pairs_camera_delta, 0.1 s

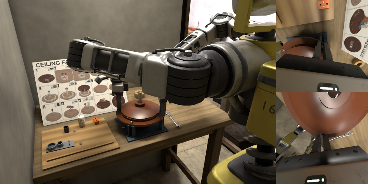R 105 88 876, 1 90 43, -4 -43 90, 9. L -87 60 942, 1 90 43, -4 -43 90, 9. Base. Camera 542, -1 -91 -42

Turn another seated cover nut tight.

R: position x=-1 y=+1 z=-2 rotation rx=+0.3 ry=+26.7 rz=+12.4 grip=-2 | L: position x=+0 y=-1 z=+2 rotation rx=+0.2 ry=+26.7 rz=+12.5 grip=-2 | base forward=+0 left=+0 turn_left=+0.0
